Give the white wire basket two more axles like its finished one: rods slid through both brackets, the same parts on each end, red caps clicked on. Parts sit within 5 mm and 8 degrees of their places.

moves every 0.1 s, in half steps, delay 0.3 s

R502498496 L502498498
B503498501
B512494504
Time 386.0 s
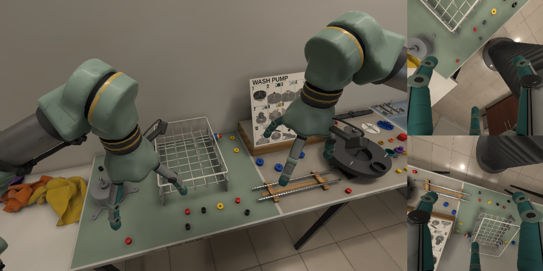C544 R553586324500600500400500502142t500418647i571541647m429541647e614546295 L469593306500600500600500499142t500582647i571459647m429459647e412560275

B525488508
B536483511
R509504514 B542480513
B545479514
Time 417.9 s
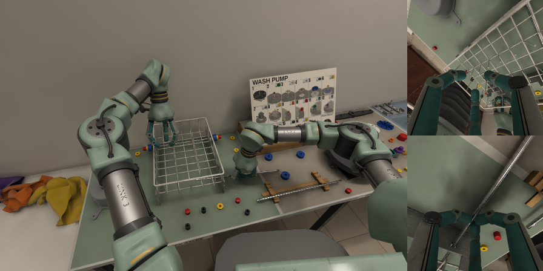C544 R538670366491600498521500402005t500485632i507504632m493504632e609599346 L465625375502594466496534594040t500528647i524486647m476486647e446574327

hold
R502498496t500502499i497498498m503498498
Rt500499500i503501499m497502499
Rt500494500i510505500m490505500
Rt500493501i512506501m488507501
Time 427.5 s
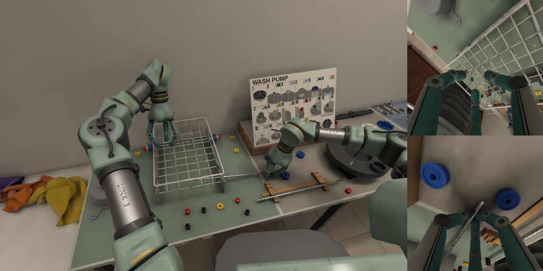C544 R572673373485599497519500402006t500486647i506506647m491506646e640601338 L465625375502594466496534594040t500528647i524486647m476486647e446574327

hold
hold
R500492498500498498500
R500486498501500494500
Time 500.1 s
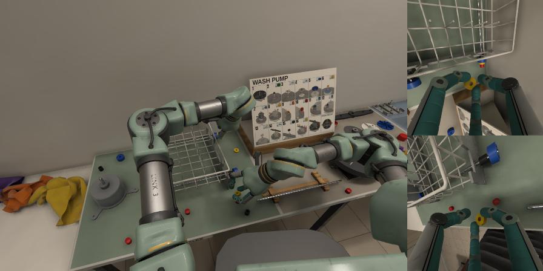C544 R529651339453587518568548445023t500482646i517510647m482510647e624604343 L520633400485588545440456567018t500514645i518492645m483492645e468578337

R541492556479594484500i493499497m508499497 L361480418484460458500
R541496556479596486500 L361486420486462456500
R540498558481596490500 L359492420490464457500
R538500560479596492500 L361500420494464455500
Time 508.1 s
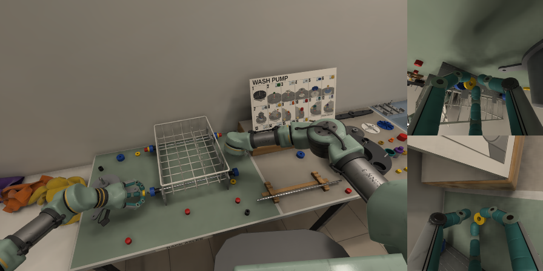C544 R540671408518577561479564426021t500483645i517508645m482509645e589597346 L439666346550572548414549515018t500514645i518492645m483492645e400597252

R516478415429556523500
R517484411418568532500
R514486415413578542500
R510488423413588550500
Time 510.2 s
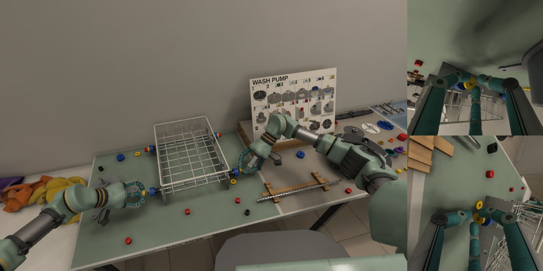C544 R542666371443572460419442511019t500485644i516506645m482508646e622619341 L439666346550572548414549515018t500514645i518492645m483492645e400597252

R489494493 L518494502
R492496495 L512496501500502498500
L508498499
R498498498 L506500499
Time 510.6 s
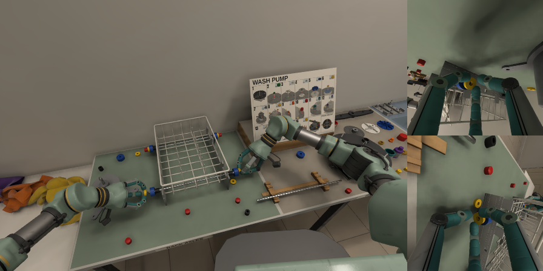C544 R541666371441573466420442515019t500485644i516506645m482508646e625620340 L440665346552571547416551518018t500514645i518492645m483492645e400598253

R498500498
L504500498
R500502496500502502500 L504500498
R500502496497502510500 L504502498503500490500
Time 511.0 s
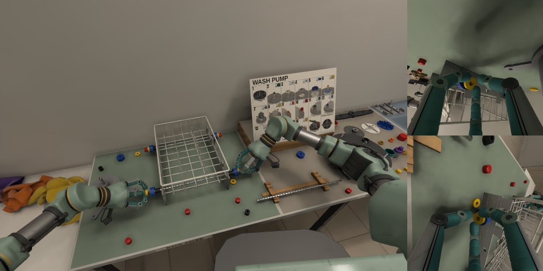C544 R540666370441573467420442515019t500485644i516506645m482508646e625621340 L441666346553571547416551518018t500514645i518492645m483493645e401598253

R498502496496502520500 L506504499506500482500
R496504496493500527500 L508504499507500475500
R494504495493500529500 L510502501507500473500
R490502495 L512500501506500479500
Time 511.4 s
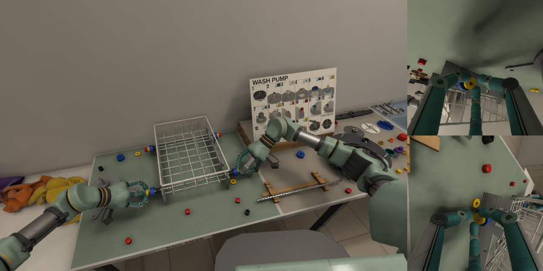C544 R539666370439572467421440516019t500485644i516506645m482508646e625621340 L442666346555569547417553518018t500514645i518492645m483493645e401598253

R490500495497500514500 L514498503
R490498495
L508496501
hold
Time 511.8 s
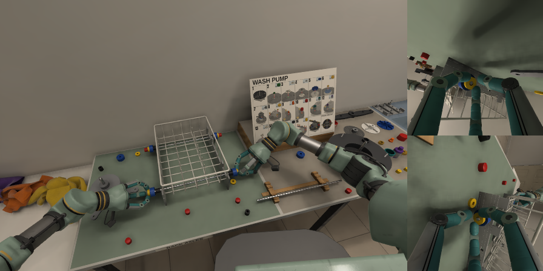C544 R538667370430562464430431518019t500485644i516506645m482508646e626627337 L443667347563560549425563520018t500514645i518492645m483493645e401600254

hold
hold
hold
hold
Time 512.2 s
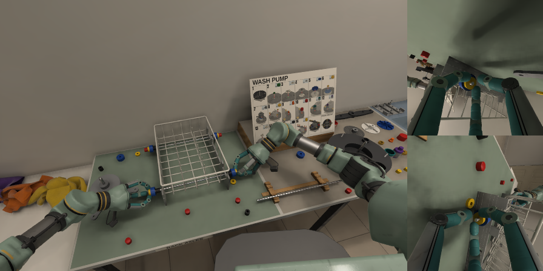C544 R537667370429560464431430519019t500485644i516506645m482508646e625628337 L444667347564559549426564521018t500514645i518493645m484493645e401600255

hold
hold
hold
hold
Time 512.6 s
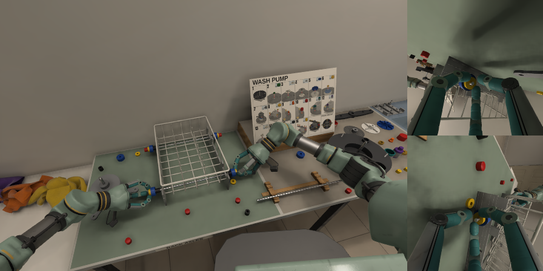C544 R537667370429560464431430519019t500485644i516506645m482508646e625628337 L444667347564559550426564521018t500514645i518493645m484493645e401600255

hold
Lt500505502i499498501m500498501
Li498498501
Li497498501m501497501
hold
Li496499500
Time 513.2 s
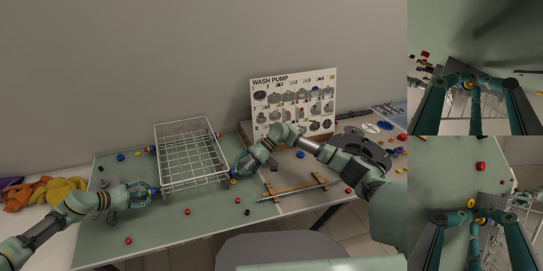C544 R537667370429560464431430519019t500485644i516506645m482508646e625628337 L444667347564559550426564521019t500515645i518492646m483493646e401600255

Lm502499500
Li496499499
Re494502501 Li496500499m503499500e500512500
Li495500498m503500499
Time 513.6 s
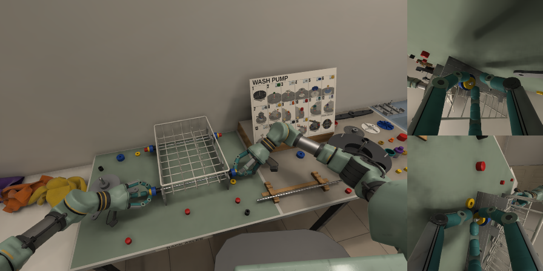C544 R537667370429560464431430519019t500485644i516506645m482508646e625628337 L444667347564559550426564521023t500519647i518490648m483490647e401600255

Lm504500499
Li495501498
Rt500501500i495499499m505499498 Lm504501498e502510502
Re494502503 Le502518498
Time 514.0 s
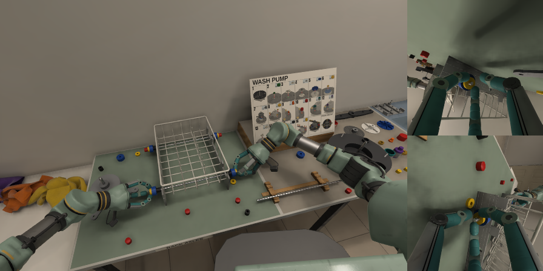C544 R537667370429560464431430519019t500485644i516506645m482508646e625628337 L444667347564559550426563521024t500519647i517490648m482490648e401601255

Li495501498m505501498
Rt500496502i501503501m500502501
Ri502504502m500503502e492500501 Le502522496
L502496498m505501498
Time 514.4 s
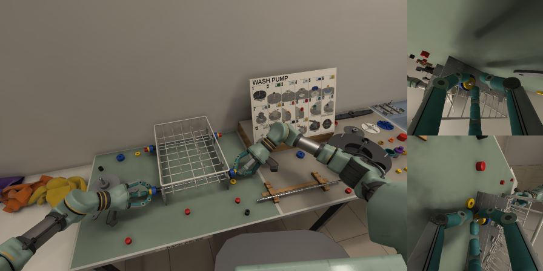C544 R537667370429560464431430519016t500486644i515507645m484507645e625629337 L444667347564559550426563521023t500519647i517490647m483490647e401601254

Le503528492
Ri499500500 Li494500498m506501498
Ri500499499 Le505538492
Li494500497e505540488
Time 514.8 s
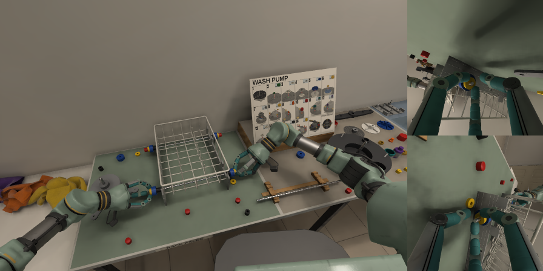C544 R537667370429560464431430519021t500482646i516510647m484509647e625629337 L445667347564559549426564521023t500519647i517491647m483490647e401603254

Le507550487
Lm506501498e509556487
Le512560485
Li493501498m507501498e514564485
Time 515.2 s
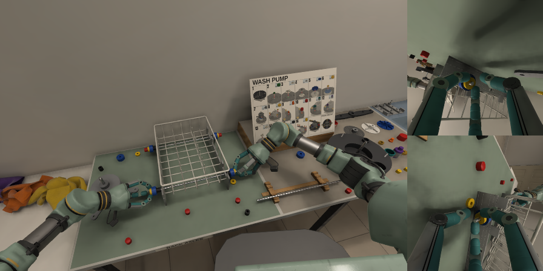C544 R537667370429560464431430519021t500482646i516509646m484509647e625629337 L445667347564559549426563521022t500519647i517491647m483491647e401607252

Le517570488
Rt500497500i502502500m498503500 Lt500503500i496499498m504499498e519570490
Rt500492500i506504500m492506499 Lt500507500i500496498m499496498e517556494
R500498496m491506499 Li501496498m498495498
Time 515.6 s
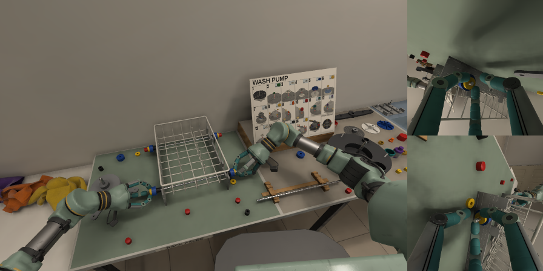C544 R537667370429560464431430519021t500482646i517509646m484509647e625629337 L445667347564559550426564521022t500519647i517491646m483491647e403615249

R506496499m493504500 L498492496i502496499m497496499
R514492501m498500500 L491490493i502497500m497497500
R522482504505488494500 L485486486500506504500i504499501m496500501
R523470506511474489500m502498500 L482482480499514512500i503501501m497501501
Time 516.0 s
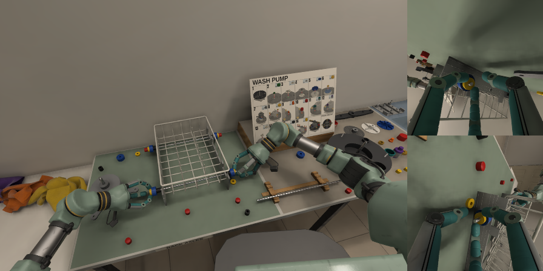C544 R536667370429560464431430519033t500475646i521512646m478513646e625629337 L444667347564559550426564521029t500525647i518488645m482488645e405624248

R515456510522448482500 L487478471498528524500m498501501
R503444510533424475500 L496476461498542536500i501501501
R491432509545402472500 L505474452503556549500
R483424506555388471500 L513472445509564555500
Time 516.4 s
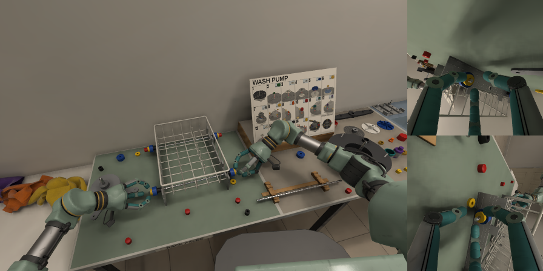C544 R539665370432562462429431514037t500474646i522513646m477514646e624626338 L443665346564560548425562522035t500526647i521486646m478487646e405622247

R484420496561382476500 L520472440516570560500e489426511
R490420483562378480500 L524474436522574558500e494456497
R502428462558382486500 L530474439529578555500e499490492
R512436443549386489500 L532474443535582552500e501506488
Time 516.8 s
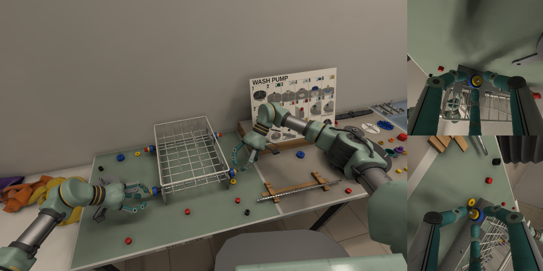C544 R539657372461579452425443467036t500474646i522513646m478513646e608606346 L442663340559573533421545543036t500526647i522487647m477487646e401609251

R519454428543392490500 L535474451539586548500
R522470420539396492500 L536476457544588545500
R518490421542392498500 L540478462549590537500
R513508427546384507500 L542480466551594531500
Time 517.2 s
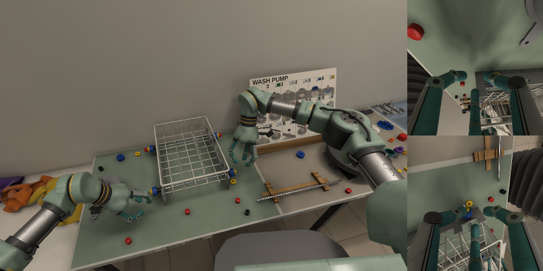C544 R539646368496594467461468414036t500474646i522513646m478513646e599587347 L446660331546586522437514576036t500526647i522487647m477487646e401605250

R507522434549376517500 L543482472554598525500
R500530442550372527500 L545482476558600520500
R497536451544372539500 L548484481561602512500
R494542457538372546500 L552488485564602502500
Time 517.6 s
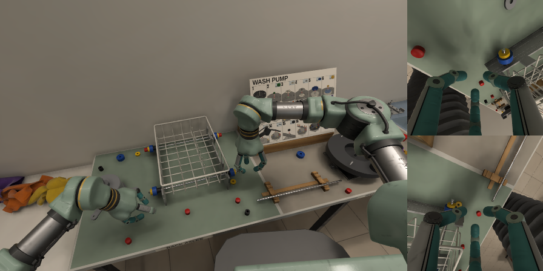C544 R542643359511599489508488401036t500474646i522513646m478513646e604578345 L450657326538589524474486595036t500526647i522487647m477487646e402610246

R492546463529374553500 L557494492567596493500
R491548467520374558500 L565502496568586483500
R491546473510384557500 L568516505564560478500
R492542477503398553500e596592463 L571526513556530477500
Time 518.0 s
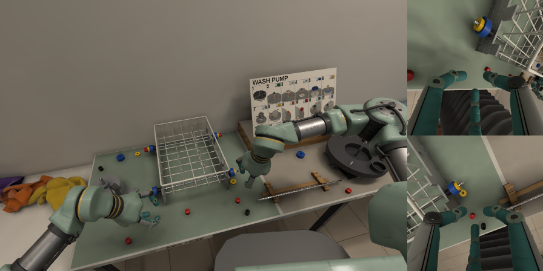C544 R541649352494598518568517429036t500474646i522513646m478513646e617581344 L457655323543585530527457586036t500526647i522487647m477487646e403616241

R492538483497410548500e563578470 L570536521549502477500
R489536487494420544500 L570544525540482480500
R489538489492428539500 L568548527532472483500
R487538491493446529500 L558548526523474488500
